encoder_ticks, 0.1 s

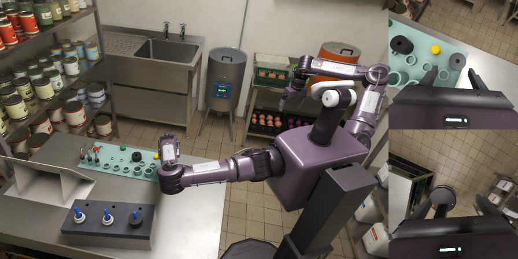R joints -35 144 46 99 -79 40 140, 484 -241 354, 0 0 -100, 0 -100 0, 110. L joints 48 82 -66 97 -41 -9 88, 540 433 89, 52 -8 -85, -17 -99 -1, 75. Torso joints 750. Base. Camera -438 667 1109, 72 -28 -63, -31 -95 6
1655,3681,2576,3176,1146,2506,3636,110,2594,2977,1299,3151,1585,1950,3051,75,750,0,0,2048

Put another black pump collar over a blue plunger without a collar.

1655,3680,2577,3178,1146,2506,3637,110,2587,2922,1299,3114,1616,1922,3050,75,750,0,0,2048
